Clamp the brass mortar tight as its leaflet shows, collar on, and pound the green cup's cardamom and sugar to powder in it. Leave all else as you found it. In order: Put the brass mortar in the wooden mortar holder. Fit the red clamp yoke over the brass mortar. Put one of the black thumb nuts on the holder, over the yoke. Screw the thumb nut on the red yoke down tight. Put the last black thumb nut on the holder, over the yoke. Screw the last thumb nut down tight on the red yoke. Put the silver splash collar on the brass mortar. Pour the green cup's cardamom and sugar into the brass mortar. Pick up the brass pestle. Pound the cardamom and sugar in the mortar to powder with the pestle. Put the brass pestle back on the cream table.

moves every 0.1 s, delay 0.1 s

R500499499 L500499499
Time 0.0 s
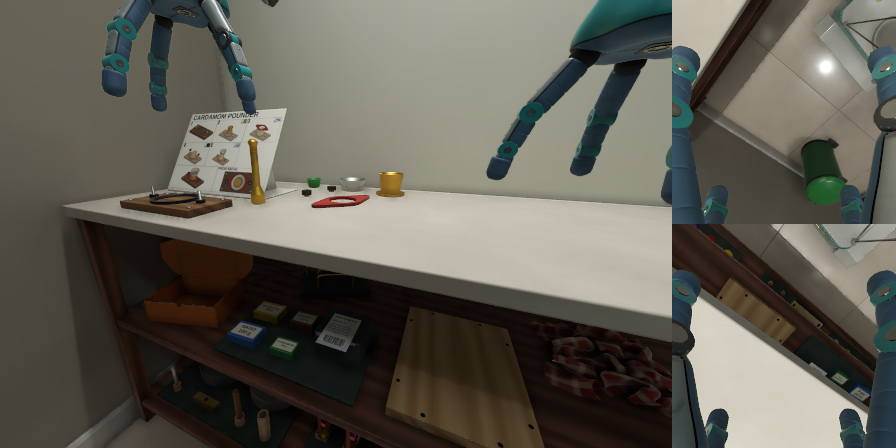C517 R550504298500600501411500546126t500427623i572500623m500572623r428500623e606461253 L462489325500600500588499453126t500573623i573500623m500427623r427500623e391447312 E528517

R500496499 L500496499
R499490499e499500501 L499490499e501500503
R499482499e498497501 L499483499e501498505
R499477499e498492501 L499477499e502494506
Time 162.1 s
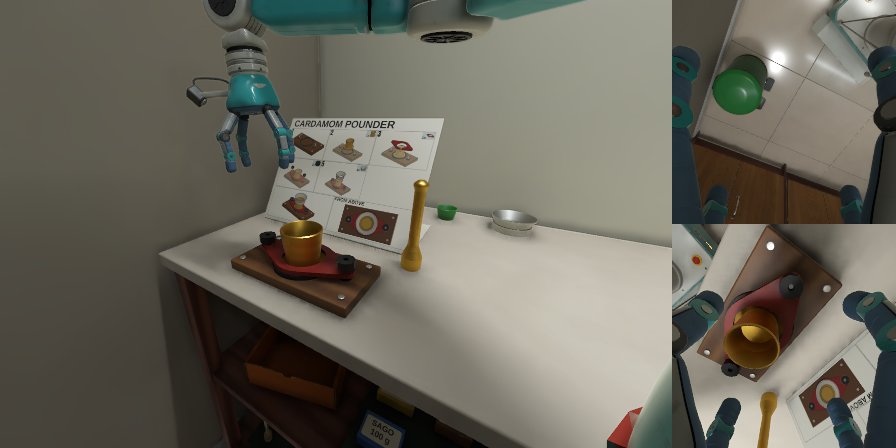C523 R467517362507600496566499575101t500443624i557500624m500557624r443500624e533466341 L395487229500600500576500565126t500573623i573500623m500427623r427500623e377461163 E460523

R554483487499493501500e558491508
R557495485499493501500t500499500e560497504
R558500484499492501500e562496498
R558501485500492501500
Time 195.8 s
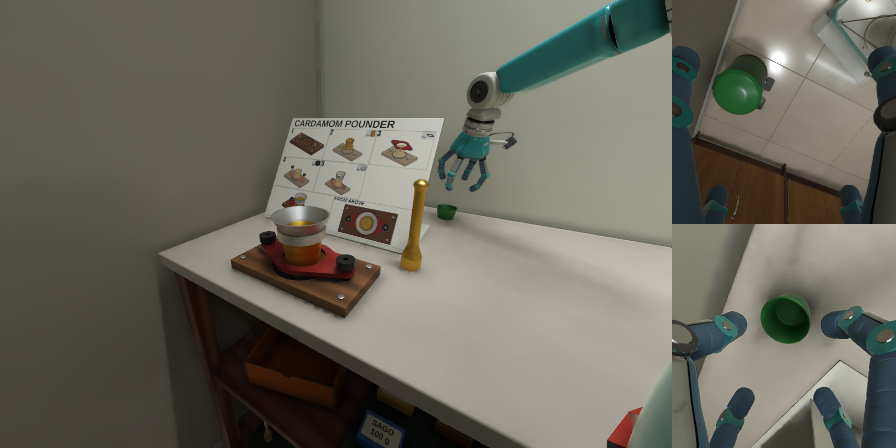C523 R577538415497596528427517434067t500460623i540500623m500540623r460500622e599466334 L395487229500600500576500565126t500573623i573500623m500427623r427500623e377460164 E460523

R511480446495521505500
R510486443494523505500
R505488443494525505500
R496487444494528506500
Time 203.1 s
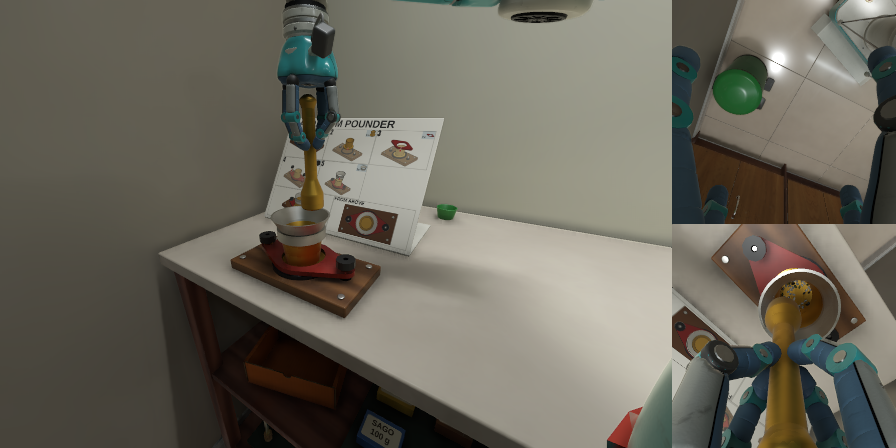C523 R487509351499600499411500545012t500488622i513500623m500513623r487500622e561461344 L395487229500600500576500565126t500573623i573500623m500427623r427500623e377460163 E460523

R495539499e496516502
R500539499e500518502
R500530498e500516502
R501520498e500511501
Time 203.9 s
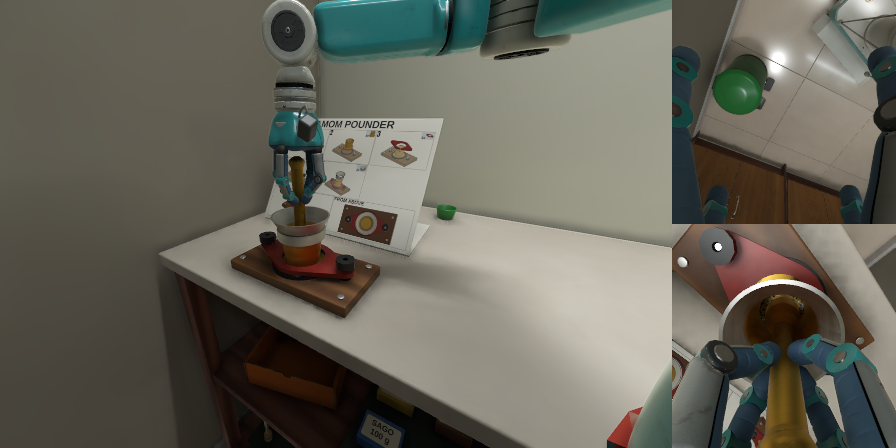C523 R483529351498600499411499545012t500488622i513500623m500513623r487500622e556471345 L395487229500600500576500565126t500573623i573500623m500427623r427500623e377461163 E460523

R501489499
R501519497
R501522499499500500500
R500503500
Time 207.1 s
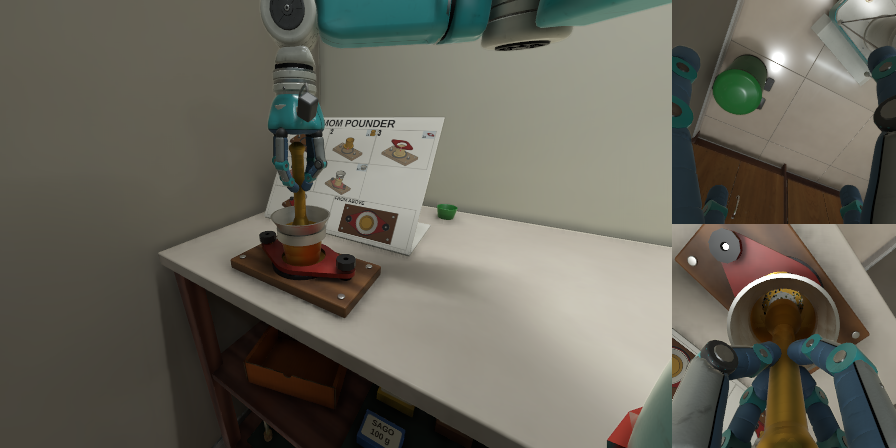C523 R484524351499600498411500545012t500488622i513500623m500513623r487500622e557468345 L395487229500600500576500565126t500573623i573500623m500427623r427500623e377460163 E460523

R501522499
hold
R501503499
hold
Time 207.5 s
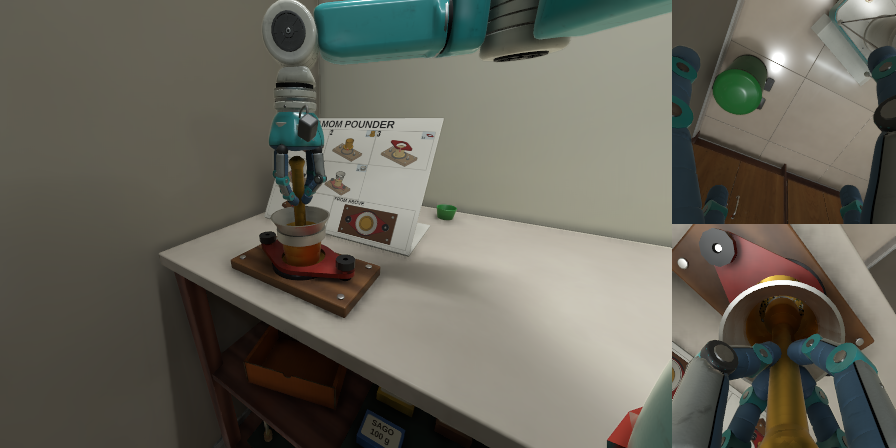C523 R483529351498600498411499545012t500488622i512500623m500513623r487500622e556471346 L395487229500600501576500565126t500573623i573500623m500427623r427500623e377461164 E460523

hold
R501483500
R501470500
R500489499
R501519498
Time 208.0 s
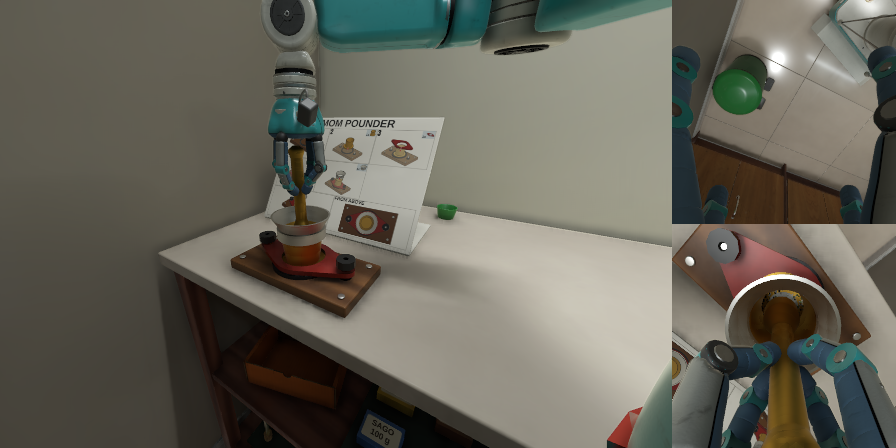C523 R483524351498600498411500545012t500488622i513500623m500513623r487500622e557469345 L395487229500600500576500565126t500573623i573500623m500427623r427500623e377460163 E460523

R501521499e499508501
R500503500
R501483499
R501470500
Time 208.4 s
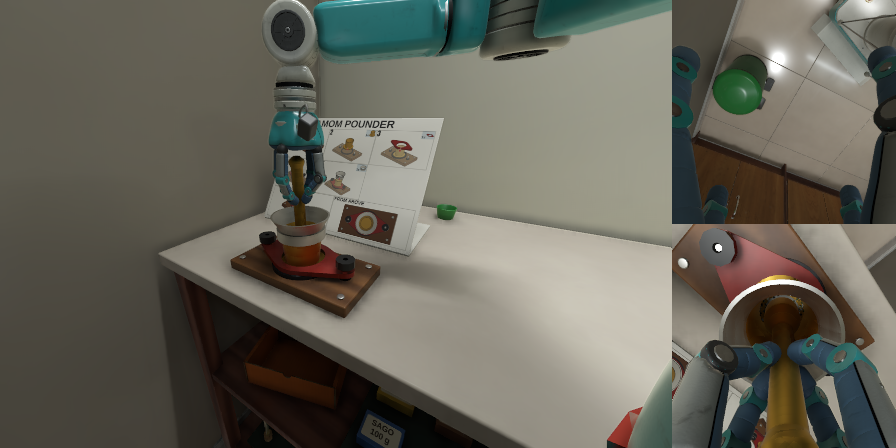C523 R483529351498600498411499545012t500488622i513500623m500513623r487500622e556471346 L395487229500600500576500565126t500573623i573500623m500427623r427500623e377461164 E460523

R500489499
R501520498
R501522499
R500502500
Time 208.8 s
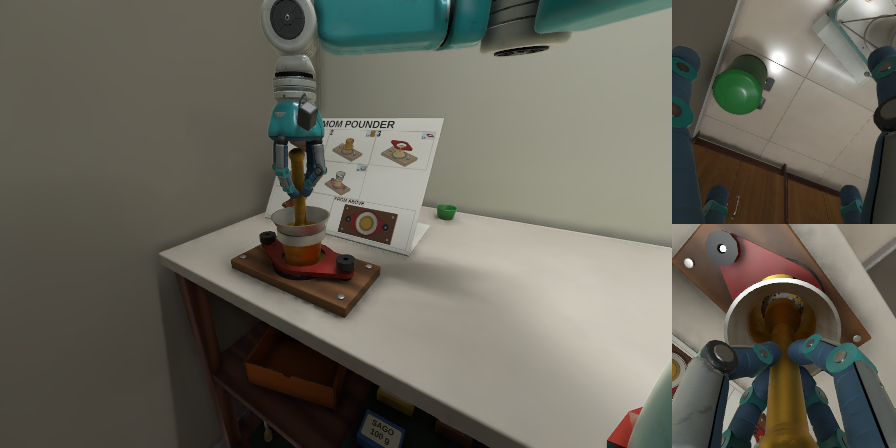C523 R483526351499600498411500545012t500488622i513500623m500513623r487500622e556471346 L395487229500600500576500565126t500573623i573500623m500427623r427500623e377461164 E460523

R500483499
R500470500
R500489500
R501520498e499508501
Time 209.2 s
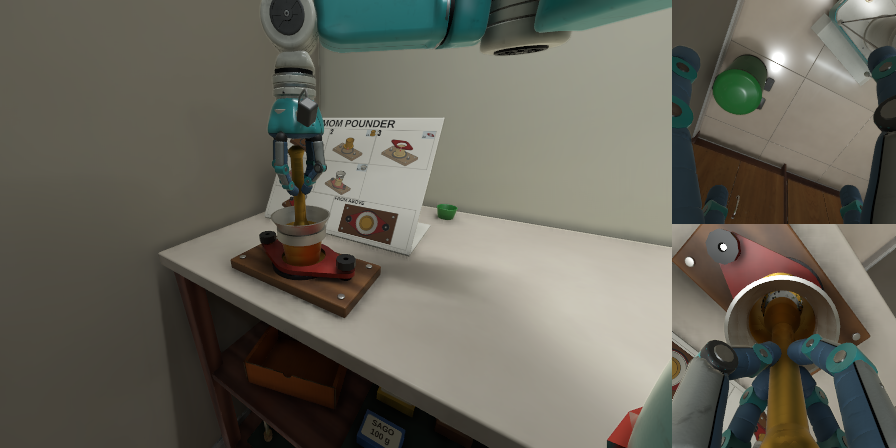C523 R483525351499600498411500545012t500488622i513500623m500513623r487500622e557469345 L395487229500600500576500565126t500573623i573500623m500427623r427500623e377460163 E460523

R501522499e499507501
R501503500
R501483499
R501470500
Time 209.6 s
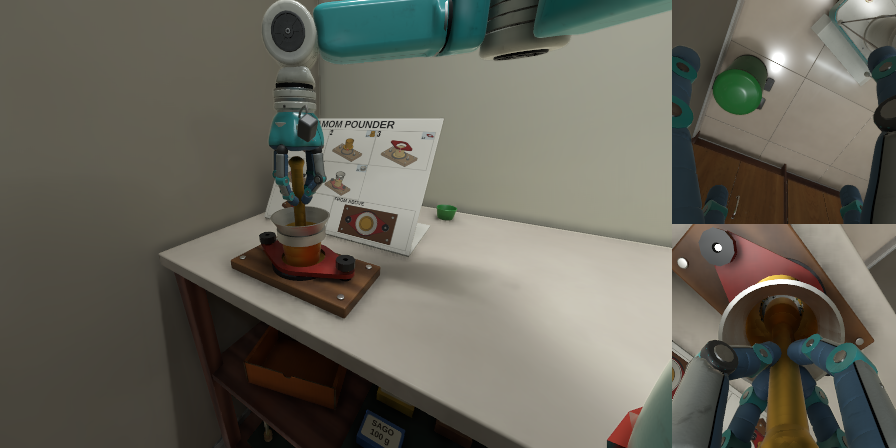C523 R483529351498600498411499545012t500488622i513500623m500513623r487500622e556471346 L395487229500600501576500565126t500573623i573500623m500427623r427500623e377461164 E460523

R500489499
R501520498
R501522499
R500502500
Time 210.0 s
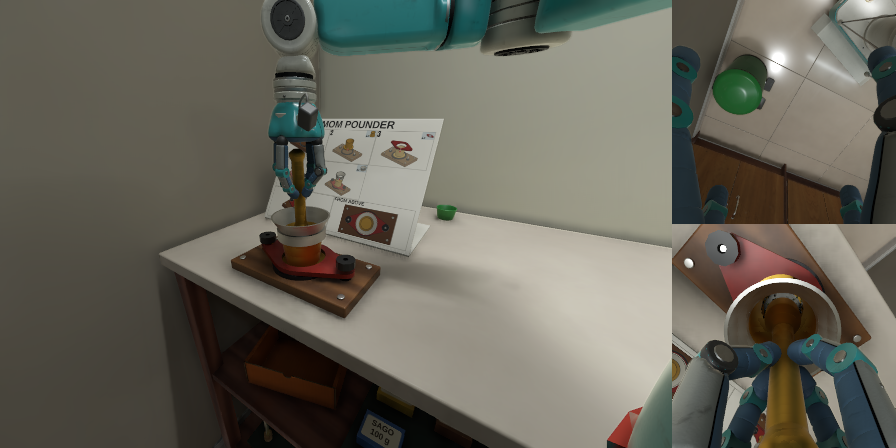C523 R484529351499600498411500545012t500488622i513500623m500513623r487500622e556471346 L395487229500600500576500565126t500573623i573500623m500427623r427500623e377461164 E460523

R500483499
R500470500
R500489500
R501520498
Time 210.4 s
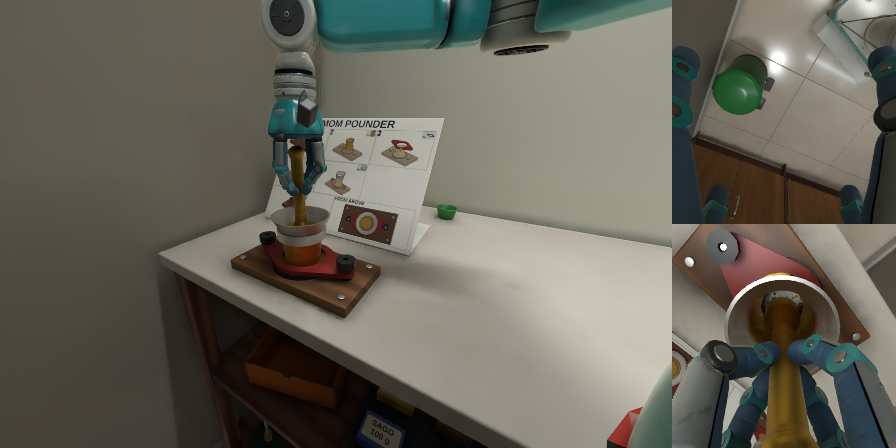C523 R483524351498600498411500545012t500488622i513500623m500513623r487500622e557469345 L395487229500600500576500565126t500573623i573500623m500427623r427500623e377461163 E460523

R502522499
R501503500
R501483499e500489499
R500470500
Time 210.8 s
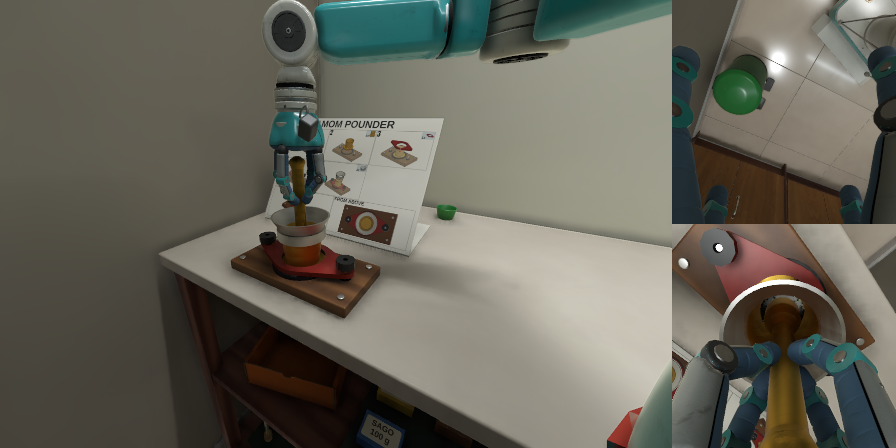C523 R483529351498600498411499545012t500488622i513500623m500513623r487500622e556472346 L395487229500600500576500565126t500573623i573500623m500427623r427500623e377461163 E460523

R500489499
R501520498
R501522499
R500502500
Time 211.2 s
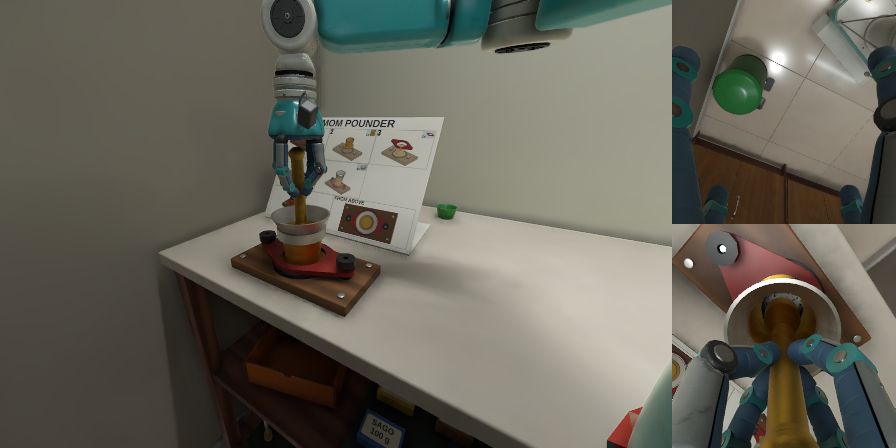C523 R484528351499600498411500545012t500488622i513500623m500513623r487500622e556470346 L395486229500600500576500565126t500573623i573500623m500427623r427500623e377460164 E460523

R501483499
R501470500
R500489499
R501519498
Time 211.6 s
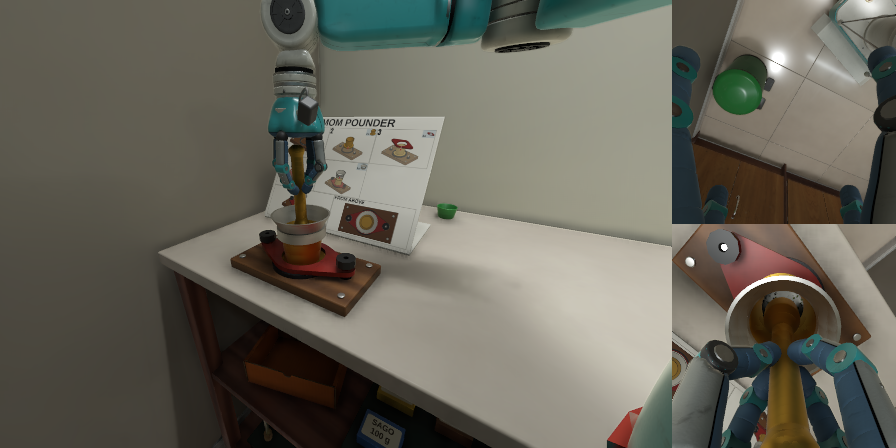C523 R484523351499600498411500545012t500488622i513500623m500513623r487500622e557468345 L395486229500600500576500565126t500573623i573500623m500427623r427500623e377460163 E460523

R501522499
R500503500
R500483499
R500470500e499484499
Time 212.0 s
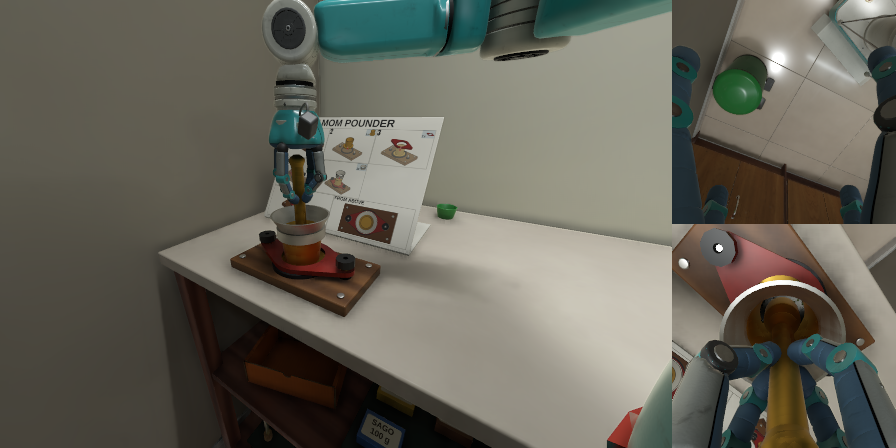C523 R483529351498600498411499545012t500488622i513500623m500513623r487500622e556471346 L395486229500600500576500565126t500573623i573500623m500427623r427500623e377460164 E460523

R500489500e499494500
R501520498e500510502
R502523499e500511501
R501506500e500503500
